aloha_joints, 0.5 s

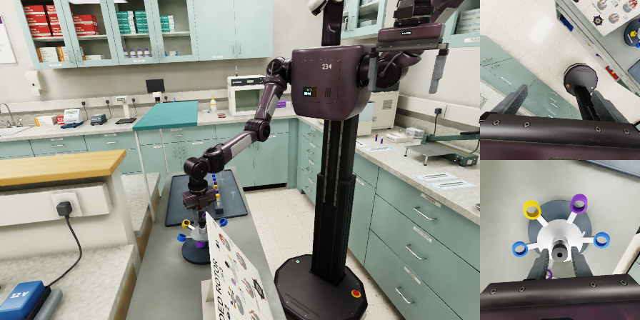R joints 37 -4 -5 48 11 -85 102, 625 -175 133, 0 -1 -100, -96 29 0, 37. L joints -7 144 20 100 -84 54 117, 421 355 608, 0 0 -100, 0 -100 0, 110. Torso joints 940. Base. Camera 1098 518 684, -66 -66 -36, -70 72 -5
[-0.121, 2.518, 0.345, 1.745, -1.466, 0.940, 2.036, 1.00, 0.645, -0.076, -0.084, 0.841, 0.198, -1.490, 1.784, 0.34, 0.940, 0.000, 0.000, 0.000]

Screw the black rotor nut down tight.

[-0.122, 2.516, 0.345, 1.747, -1.465, 0.938, 2.039, 1.00, 0.665, -0.008, -0.069, 0.818, -0.359, -1.475, 1.297, 0.34, 0.940, 0.000, 0.000, 0.000]
